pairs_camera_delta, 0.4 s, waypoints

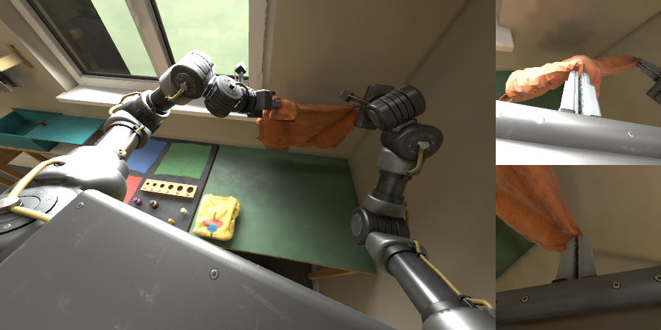R 367 -190 542, 26 -34 90, 14 -91 -38, 3. L 89 -200 541, 72 -18 67, 70 19 -69, 3. Base. Head 22 53. Camera 787, 0 -60 -80

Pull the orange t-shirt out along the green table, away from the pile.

R: position x=+0 y=+0 z=-1 rotation rx=+0.1 ry=+0.1 rz=+0.0 grip=+2 | L: position x=+0 y=+0 z=+0 rotation rx=+0.0 ry=+0.1 rz=+0.0 grip=-2 | base forward=-112 left=+0 turn_left=+0.3 | head pan=-0.1 tilt=+0.0
